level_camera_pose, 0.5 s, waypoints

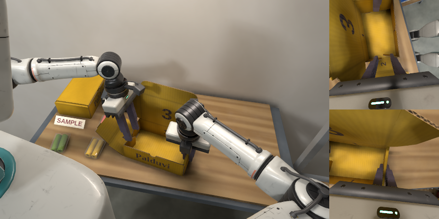R 106 672 450, 10 98 19, 94 -3 -35, 9. L -89 632 518, 19 98 -11, -34 -4 -94, 45. Base. Camera 1517, 3 71 71, 100 -4 0
R526668363510598519594497465009 L478658380519598489466496406045 B500500500

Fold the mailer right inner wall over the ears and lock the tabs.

R528668362542590505584463462009 L477661380518598489466495406045
